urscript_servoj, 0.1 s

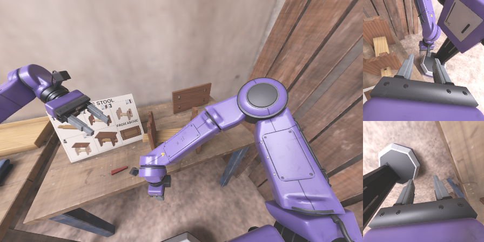R joints 125 9 57 119 95 64 2, 337 2 73, 1 -2 -100, 95 -31 2, 48. L joints 113 44 82 72 112 130 -131, 480 156 361, -48 -65 -59, -81 59 0, 50. Torso joints 663. Base. Head -16 41. Camera 127 -25 627, 73 -21 -66, -28 -96 0
servoj([2.1803, 0.1600, 0.9940, 2.0719, 1.6665, 1.1185, 0.0358]) # right
rq_move(124) # right
servoj([1.9705, 0.7615, 1.4280, 1.2594, 1.9577, 2.2624, -2.2829]) # left
rq_move(120) # left
set_torso([0.663])
set_base([0.000, 0.000, 0.0000])
set_head([-0.2818, 0.7169])

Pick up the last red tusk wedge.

servoj([2.1779, 0.1533, 0.9972, 2.0640, 1.6700, 1.1232, 0.0326]) # right
servoj([1.9702, 0.7645, 1.4256, 1.2564, 1.9544, 2.2698, -2.2920]) # left
set_base([0.043, 0.002, 0.0874])
set_head([-0.2789, 0.7178])
